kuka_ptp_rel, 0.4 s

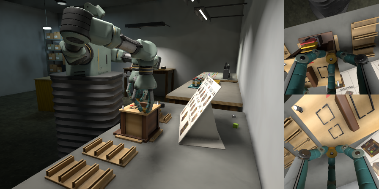R joints 117 58 -126 117 -108 87 -163, 426 -318 156, 0 0 -100, 98 19 0, 22, tips 0 -18 147, 17 10 147, -16 10 146. L joints 81 -9 -80 97 -143 128 152, 353 -145 157, -1 0 -100, -4 100 0, 32, tips 0 22 147, 21 -12 146, -22 -13 146. Torso joints 415. Base. Camera 556 -1059 387, -19 96 -22, 98 19 1

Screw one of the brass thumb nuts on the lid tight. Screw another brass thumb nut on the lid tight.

R: GRIP(7.1)
L: GRIP(9.2)
L: SET_thumb({thumb_x 0.0, thumb_y -3.9, thumb_z -1.1})
L: SET_index({index_x -4.1, index_y 2.7, index_z -0.3})
L: SET_middle({middle_x 1.7, middle_y 2.0, middle_z -0.2})
